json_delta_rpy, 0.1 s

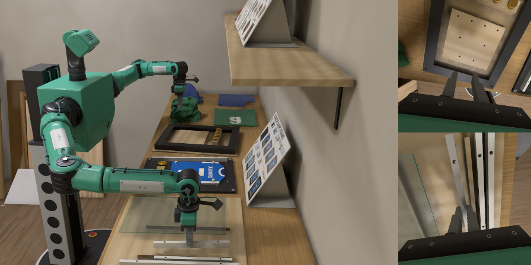R 663 -540 62, 0 1 -100, 18 -98 -1, 11. L 409 438 201, 0 -1 -100, 14 -99 1, 30. Base. Camera 884 -1543 831, -17 92 -36, 98 18 -1

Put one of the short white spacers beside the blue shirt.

{"right": {"position": {"x": 0.6, "y": 11.5, "z": 10.6}, "rotation": {"roll": 0.0, "pitch": 0.0, "yaw": 1.0}, "grip": 0.00}}
